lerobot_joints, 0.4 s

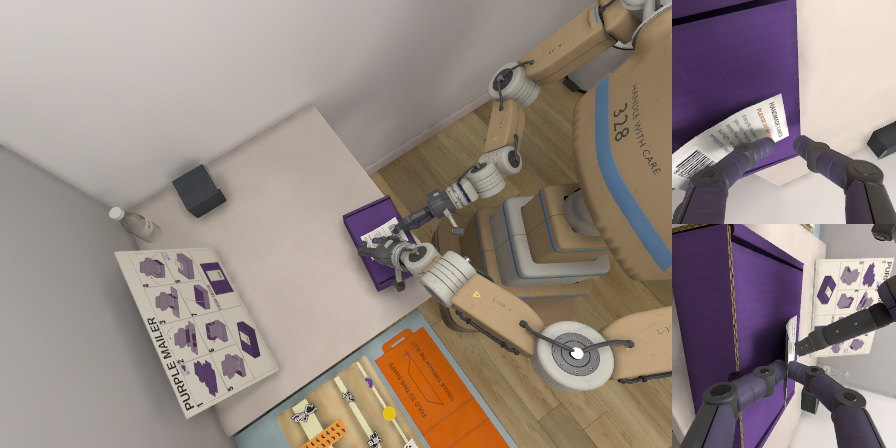R joints 35 7 -82 86 38 -48 33, 497 29 91, 84 33 -42, 39 16 91, 0, tips 0 -4 145, 0 8 146. L joints 79 16 -97 66 -38 -7 -33, 571 59 95, 41 -46 -79, 91 29 31, 15, tips 0 16 146, 0 -16 146. Torso joints 503. Base. Camera 604 319 971, 6 -34 -94, -100 4 -7
{"right_j1.pos": 35.0, "right_j2.pos": 6.6, "right_j3.pos": -82.4, "right_j4.pos": 86.0, "right_j5.pos": 37.6, "right_j6.pos": -47.8, "right_j7.pos": 32.8, "right_grip.pos": 0, "right_thumb_x.pos": 0.0, "right_thumb_y.pos": -3.9, "right_thumb_z.pos": 145.3, "right_index_x.pos": 0.0, "right_index_y.pos": 7.6, "right_index_z.pos": 146.0, "left_j1.pos": 79.2, "left_j2.pos": 16.3, "left_j3.pos": -96.6, "left_j4.pos": 66.2, "left_j5.pos": -37.9, "left_j6.pos": -6.5, "left_j7.pos": -32.7, "left_grip.pos": 12, "left_thumb_x.pos": 0.0, "left_thumb_y.pos": 16.2, "left_thumb_z.pos": 145.7, "left_index_x.pos": 0.0, "left_index_y.pos": -15.6, "left_index_z.pos": 146.5, "t1.pos": 502.7, "forward.pos": 0.0, "left.pos": 0.0, "turn_left.pos": 0.0}

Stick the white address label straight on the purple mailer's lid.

{"right_j1.pos": 35.0, "right_j2.pos": 6.6, "right_j3.pos": -82.5, "right_j4.pos": 86.2, "right_j5.pos": 37.9, "right_j6.pos": -48.0, "right_j7.pos": 32.6, "right_grip.pos": 0, "right_thumb_x.pos": 0.0, "right_thumb_y.pos": 7.2, "right_thumb_z.pos": 139.1, "right_index_x.pos": 0.0, "right_index_y.pos": -10.4, "right_index_z.pos": 136.7, "left_j1.pos": 77.4, "left_j2.pos": 15.6, "left_j3.pos": -97.2, "left_j4.pos": 64.2, "left_j5.pos": -36.0, "left_j6.pos": -6.3, "left_j7.pos": -34.0, "left_grip.pos": 12, "left_thumb_x.pos": 0.0, "left_thumb_y.pos": 16.6, "left_thumb_z.pos": 145.5, "left_index_x.pos": 0.0, "left_index_y.pos": -15.9, "left_index_z.pos": 146.6, "t1.pos": 502.7, "forward.pos": 0.0, "left.pos": 0.0, "turn_left.pos": 0.0}
